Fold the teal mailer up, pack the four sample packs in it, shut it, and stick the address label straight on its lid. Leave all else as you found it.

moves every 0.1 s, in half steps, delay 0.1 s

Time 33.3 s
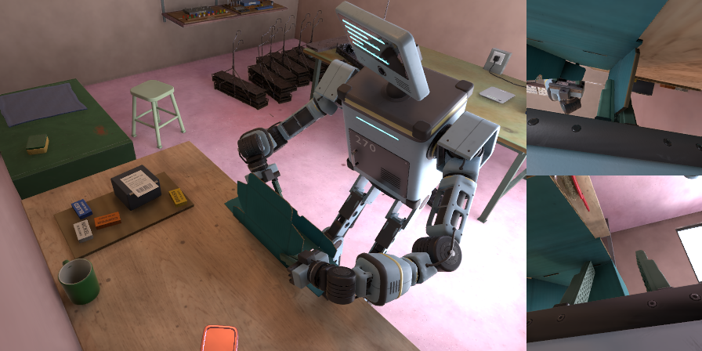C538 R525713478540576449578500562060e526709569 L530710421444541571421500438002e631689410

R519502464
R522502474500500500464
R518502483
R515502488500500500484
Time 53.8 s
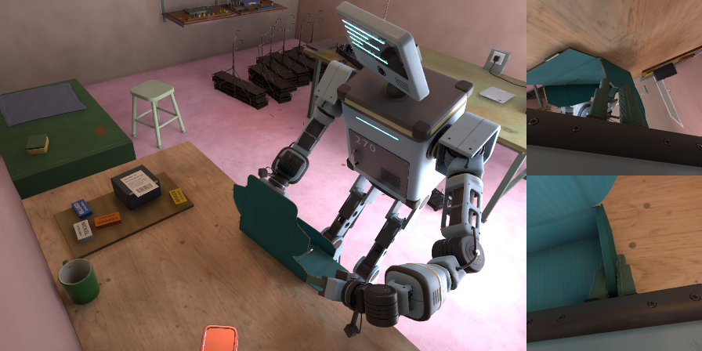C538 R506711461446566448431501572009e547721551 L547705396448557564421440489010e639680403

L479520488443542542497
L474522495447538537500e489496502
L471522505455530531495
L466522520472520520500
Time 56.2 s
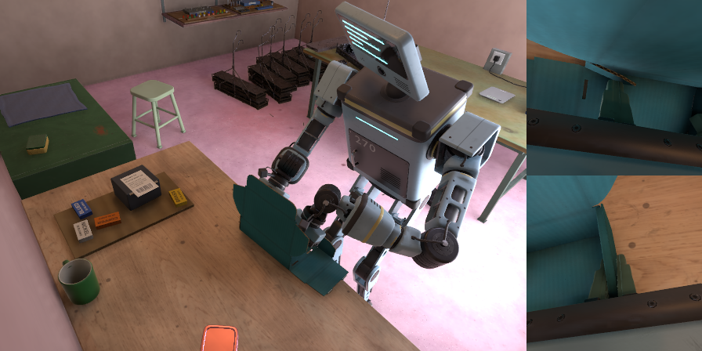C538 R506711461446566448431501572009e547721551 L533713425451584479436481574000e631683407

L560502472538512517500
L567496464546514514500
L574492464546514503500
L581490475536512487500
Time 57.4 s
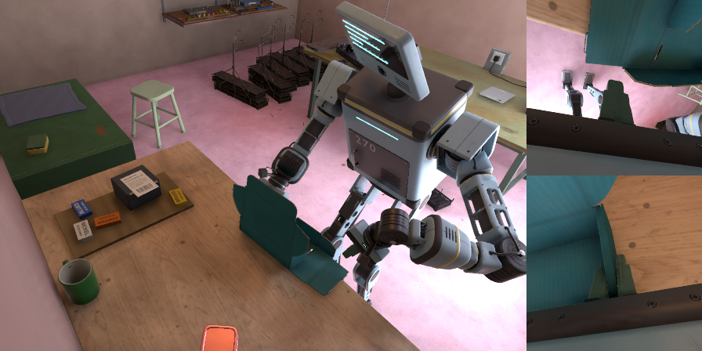C538 R506711461446566448431501572009e547721551 L578711427470591530438458566000e667679398

L465512541
L455510520
L454508497
L457504477
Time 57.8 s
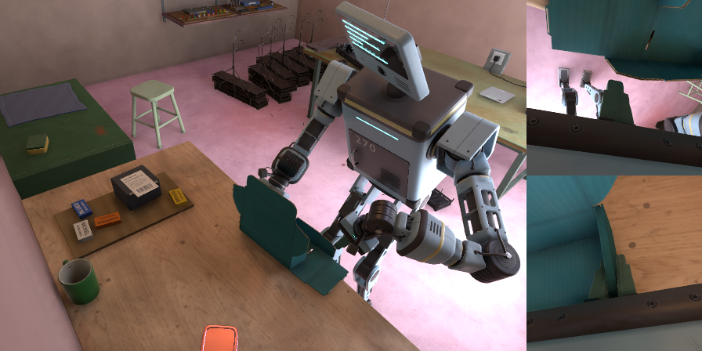C538 R506711461446566448431501572009e547721551 L570713434471591531437458565000e657682400

L459502465
L456500468
L449500476
L445500494e451492508
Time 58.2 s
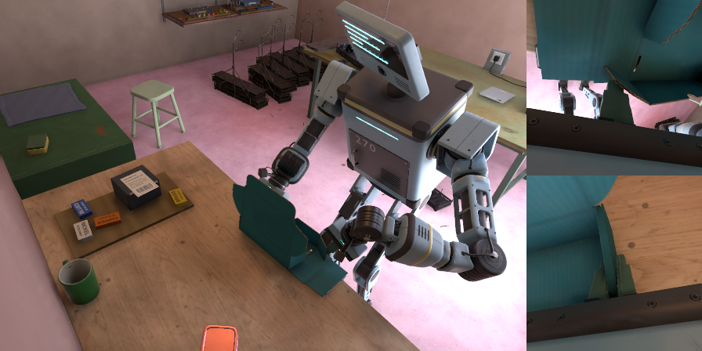C538 R506711461445566449432501573009e547721551 L561713428471591531437458565000e649682401

L444502508
L450500521
L460500531
L471500536
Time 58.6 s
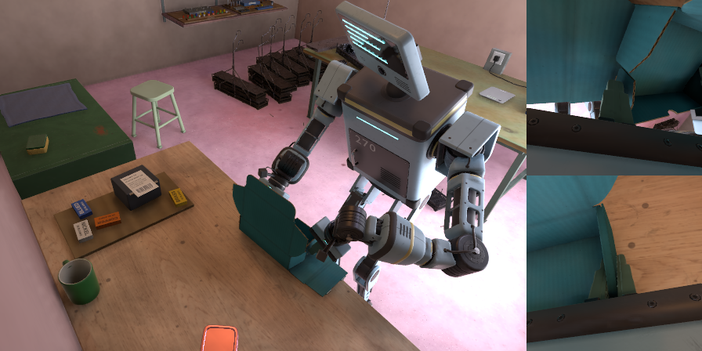C538 R506711461446566448431501573009e547720551 L550714430471591531437458565000e639681404

L482502540
L493502540
L498500535
L501500522
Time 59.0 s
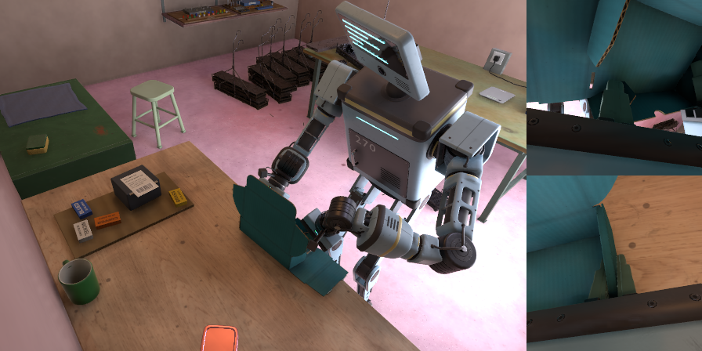C538 R506711461446566448431501572009e547720551 L547714438471591530437458565000e635682405

L501502504
L502502482
L505500461
L516500448
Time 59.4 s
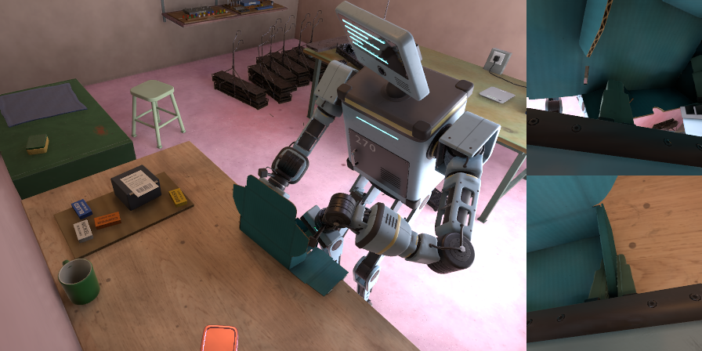C538 R506711461446566448431501572009e547720551 L547714438471591531437458565000e636682405

L527500446
L529500457
L524500472
L513500486
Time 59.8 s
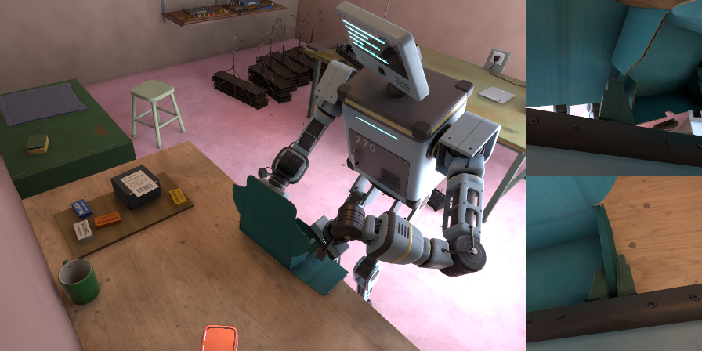C538 R506711461446566448431501572009e547721551 L553713428471591531437458565000e643681402

hold
hold
hold
L500502500
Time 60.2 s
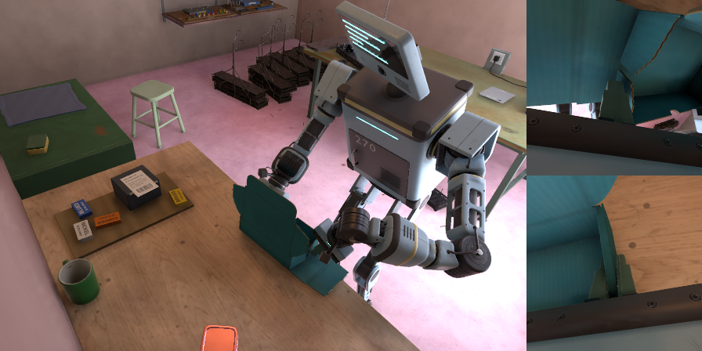C538 R506711461446566448431501572009e547720551 L554713427471591531437458565000e644681402

hold
hold
L498502499
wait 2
L513498492490496503500
L531494483478492507510
L558492473464488513507e574482477
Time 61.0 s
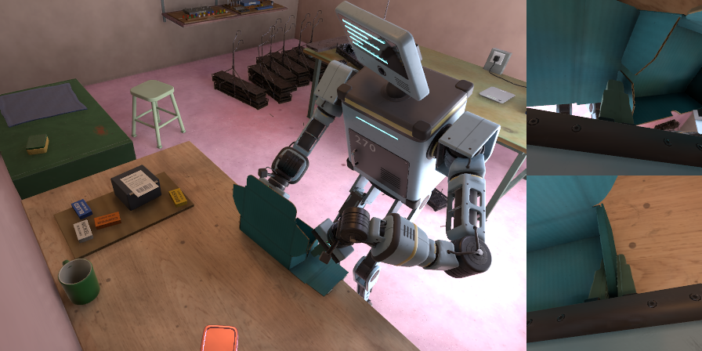C538 R506711461446566448431501572009e547720551 L556713426469591525437460566000e648681401

L579494472452482517522
L592500479448478522500
L591508487449478527525
L570522492460480535500
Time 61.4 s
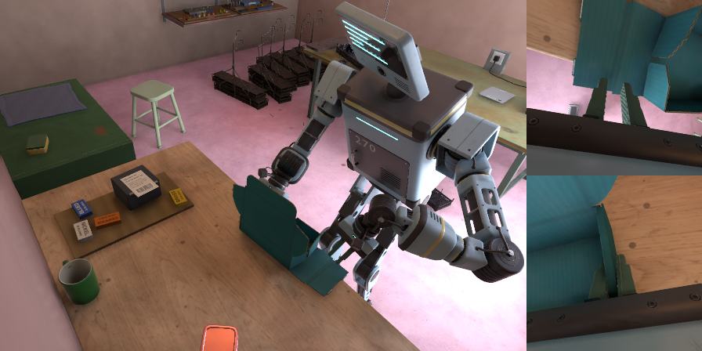C538 R506711461446566448431501572009e547721551 L573712421454588488432474569029e670678398

L544532494475482542500
L524538491483486545504
L506542487486488546500
L494544485491488545500
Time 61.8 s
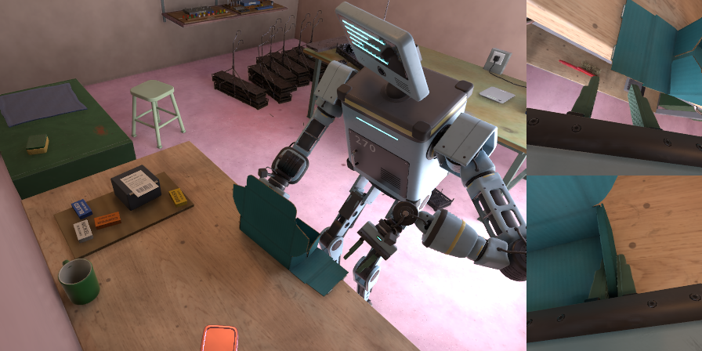C538 R506711461446566448431501572009e547721551 L582719419433566466433466566042e688683403

L486538480495490539500
L479526476496490530500e509528518
L475508474499490527500
L476492479505492527500
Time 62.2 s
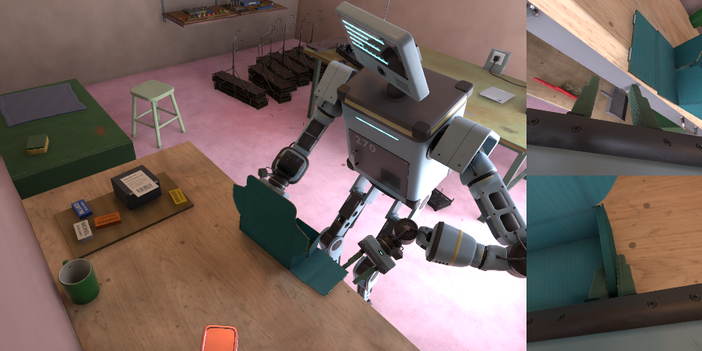C538 R506711461446566448431501572009e547721551 L579726415421545458439451562042e691690407

L482476485512490532500
L485462495517486537500
L484456505521484543500
L479456512523484544500e490542524
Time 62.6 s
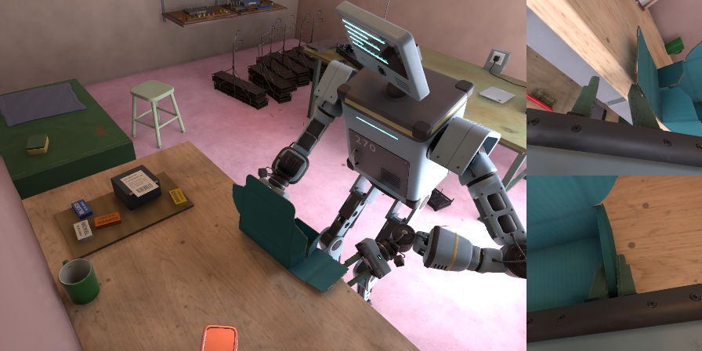C538 R506711461446566448432501573009e547721551 L575720413415529455449431551042e692695411

L473456516522484541500
L468456519521482537500
L464460524519482532500
L457464526516484527500
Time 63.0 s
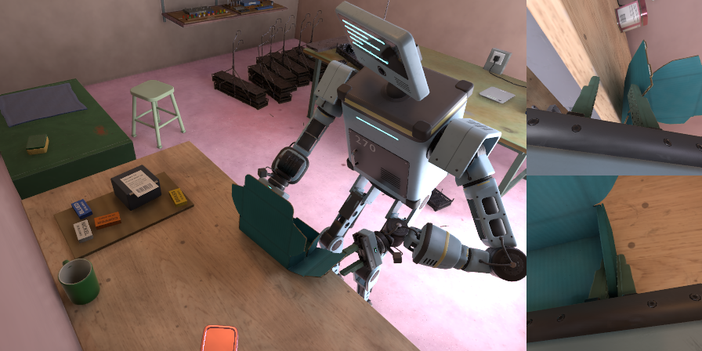C538 R506711461446566448432501573009e547721551 L569711417416512447468411532042e685708418

L452470524510484520500e428554537
L449476520506484515500
L449482520501486509500
L453488520499490504500
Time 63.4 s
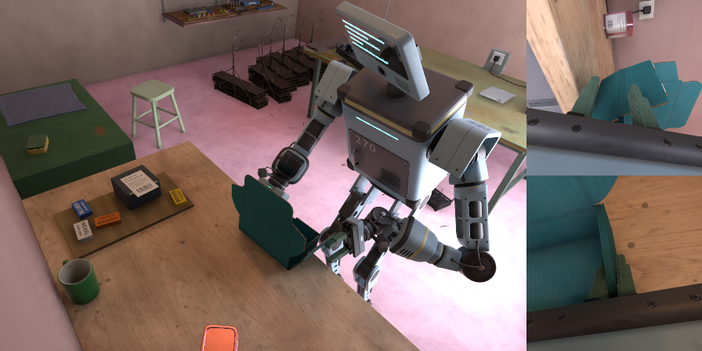C538 R505711461445567449433501574009e547720550 L559704422422503438478405523042e669718427

L456492512494490498500
R503506497499490504500 L458498500491492495500e443506512
L460500488488492492500e453498501
R508506496 L462502481486494487500e459492496
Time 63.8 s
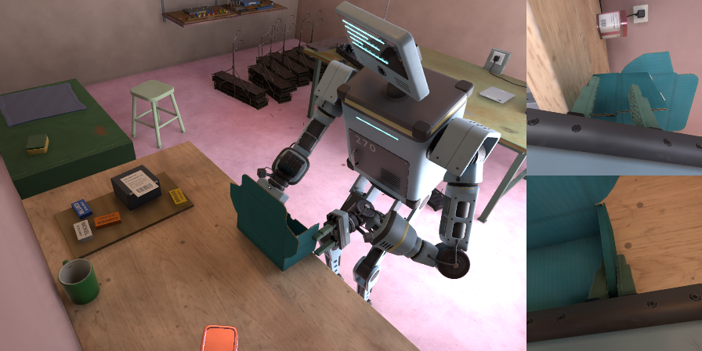C538 R504711461443567453436500577010e547720549 L551703424426500433476406526042e659720430

L465502484481496481500e463490491
L467506485475496474500e466486488
L471508492468498464500e469484485
L473510497464500456500e471480479
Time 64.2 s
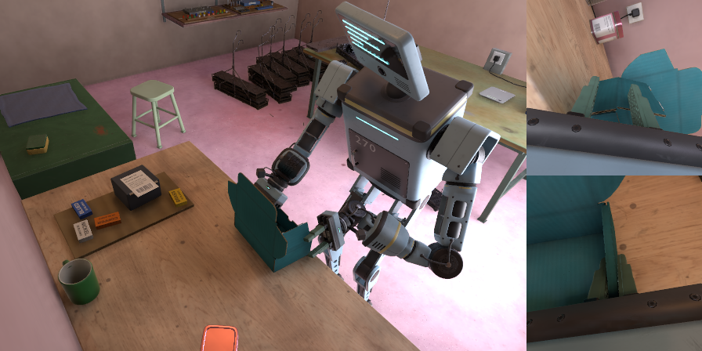C538 R503711462441568457440498580011e547720548 L546702422428498431464416540041e653718428

L476514502466504452500e474478476
L480516504469508449500e479474474
R502508501497490503495 L490520505476512447500e490470469
R501508503497492503495 L494520504483514445500
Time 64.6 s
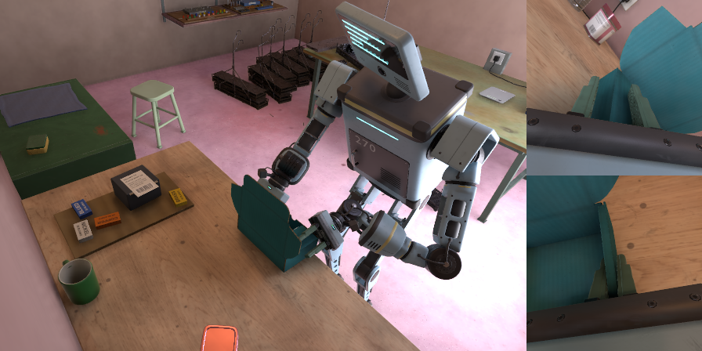C538 R505711461445567450433500574009e547720550 L543704423425506434443444559042e650713422

R501510503499494504495 L497520503487512447500
L497522503487508451500
L499524504486506455500
R499510504 L500520500486504461495e477478486
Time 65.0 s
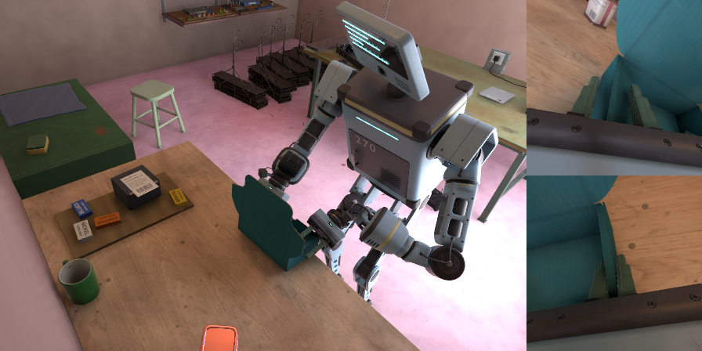C538 R506710460445566449432500573009e547720550 L542707424426526438432474569042e645708418

R499510504499496502500 L503516497488502468500
L504514493490500473488
L506514494496500475500
L505514491502500475492
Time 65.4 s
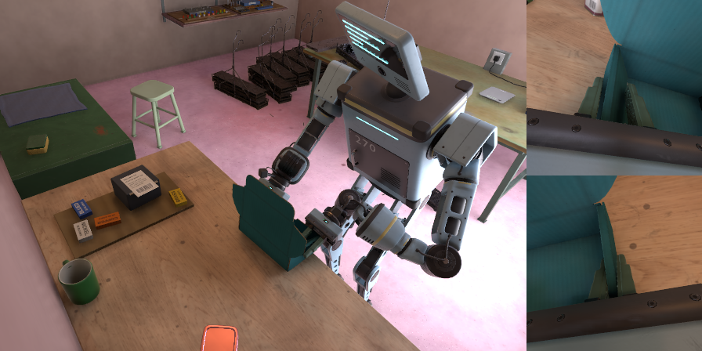C538 R506710460445566448431500573009e547720550 L542709424432537437430494571030e641704417

L503510491514500473494
L499506489523500470500
L494504485524500472500e475476492
L490504480518498479500
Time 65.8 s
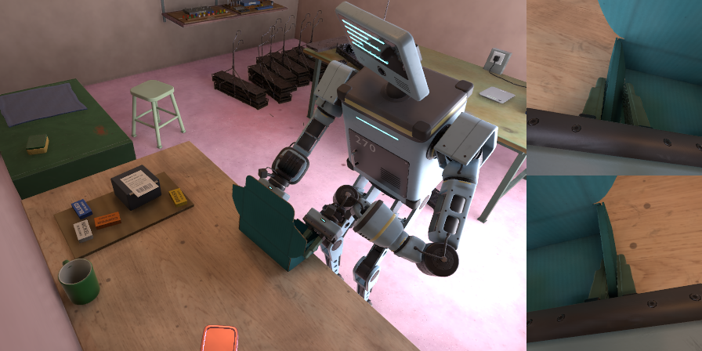C538 R506710460446566448431501573009e547720550 L542710423440557444431499572025e637700416

L484504471511498487500
L481506468
L488504468
L495502473498496499482
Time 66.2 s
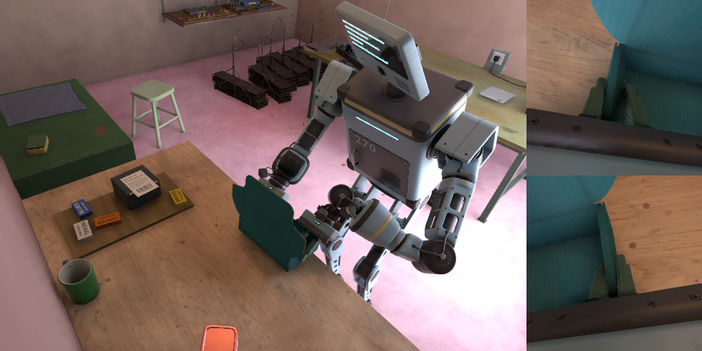C538 R506710460446567449432500573009e547720550 L538711420445566449432499573026e634698415

L501500477
L505498479498494499490
L504498482497494497491
L499496491496496499493
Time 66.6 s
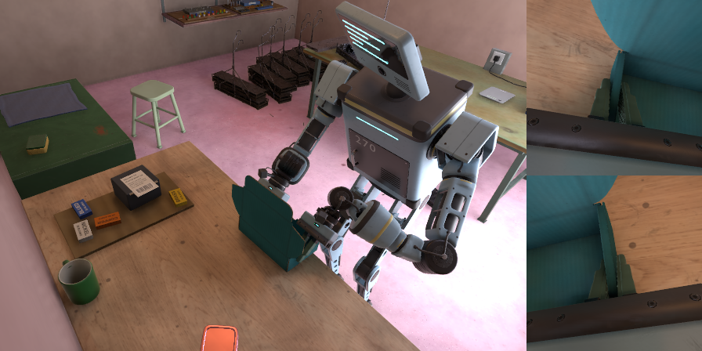C538 R506711460446567449432500573009e547720550 L539710418445566449431498573013e634698415

L499496491496496499488
L501496492
L501496492
hold
